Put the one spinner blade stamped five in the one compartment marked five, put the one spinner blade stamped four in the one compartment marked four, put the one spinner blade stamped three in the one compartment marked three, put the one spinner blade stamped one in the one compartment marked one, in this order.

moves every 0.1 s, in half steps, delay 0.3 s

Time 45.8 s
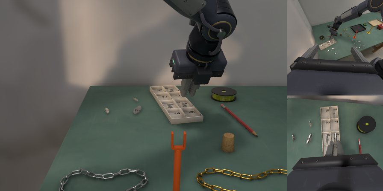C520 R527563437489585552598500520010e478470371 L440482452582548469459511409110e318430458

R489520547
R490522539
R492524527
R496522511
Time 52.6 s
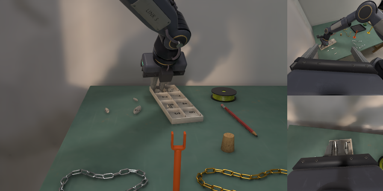C520 R510572473488580559598500519014e476479390 L440482452582548469459511409110e318430458

hold
R498498499
hold
hold
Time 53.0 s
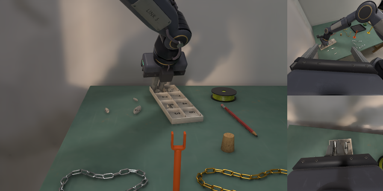C520 R510572473488580559598500519009e476479390 L440482452582548469459511409110e318430458

hold
R498490499
R501478498
R504464499496500499500
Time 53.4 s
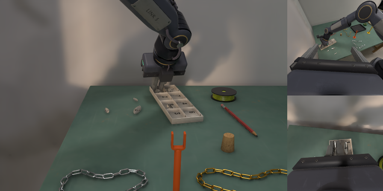C520 R510572473488580559598500519009e476479390 L440482452582548469459511409110e318430458

R513460500491500497500
R523468506482500496500
R532488505476500496500
R533502508474500495500
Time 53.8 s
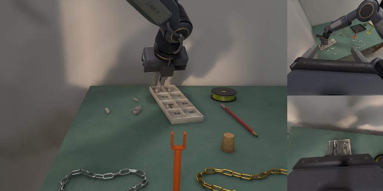C520 R511567473489581557598500519009e475477390 L440482452582548469459511409110e318430458

R528510504479500494500
R516516502486500497500
R505520498
R501516498
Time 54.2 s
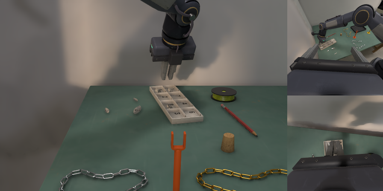C520 R518565475491590544598500519009e471479399 L440482452582548469459511409110e318430458

hold
hold
hold
hold
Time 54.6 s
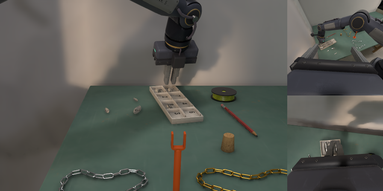C520 R519568475492591540598500519009e470485402 L440482452582548469459511409110e318430458

R498506499
R498514499
R499518497
R499512497501500498505
R499506497
R498500499500500500500
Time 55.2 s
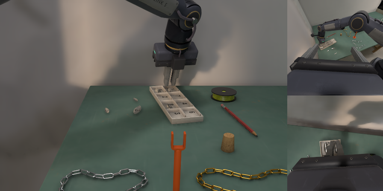C520 R519570475492591540598500519009e471486403 L440482452582548469459511409110e318430458

hold
hold
hold
R499500497
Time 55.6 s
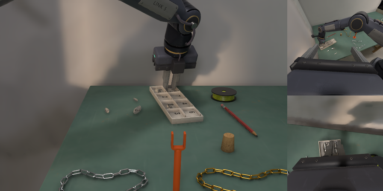C520 R519572475492591540598500519014e471487403 L440482452582548469459511409110e318430458

R499504497
R499506497
R499506497
hold
R497502497
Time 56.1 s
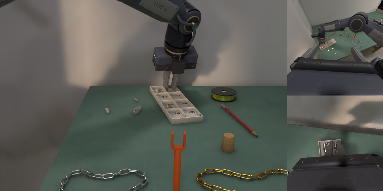C520 R519572475492591540598500519014e471487403 L440482452582548469459511409110e318430458

hold
hold
R499502497500500500495
hold
hold
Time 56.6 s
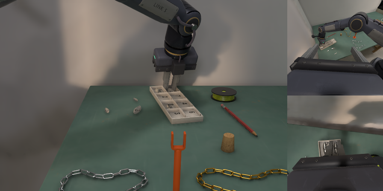C520 R519573475492591540598500519014e471487403 L440482452582548469459511409110e318430458

hold
hold
R499502497498500499497
R499502497498500499497
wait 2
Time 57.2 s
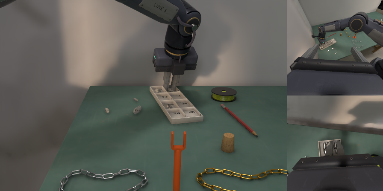C520 R519573475492591540598500519011e471487403 L440482452582548469459511409110e318430458

R499492497
R497478497
R499458491502500501500
R503444480
R509456450504500501500
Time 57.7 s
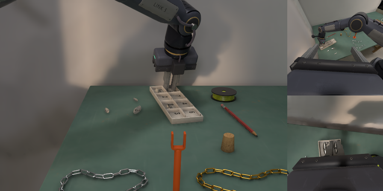C520 R519573475492591540598500519011e471487403 L440482452582548469459511409110e318430458

R513476422506500500500
R518492402508500501500
R517496404510500502500
R515504418508500503500
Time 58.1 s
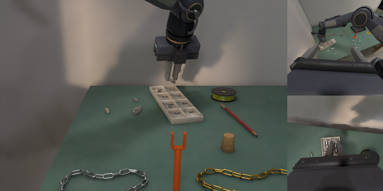C520 R520564471492591541598500519011e471479399 L440482452582548469459511409110e318430458

R511512434506500502500
R505520462
R502524482
R497518497
